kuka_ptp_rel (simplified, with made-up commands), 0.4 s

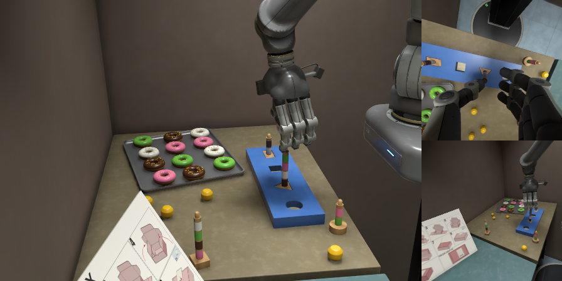R joints -46 0 -56 138 -162 -59 83, 352 -44 168, -13 5 -99, -18 98 8, 29, tips 0 -27 176, 30 25 178, 0 26 178, -30 25 178. Torso joints 734. Camera 621 985 629, -7 -91 -40, -100 9 -3

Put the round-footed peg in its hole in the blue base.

PTP_REL {A1 5.48, A2 -3.12, A3 8.90, A4 -0.42, A5 -1.81, A6 -3.98, A7 7.08}
GRIP(29.0)
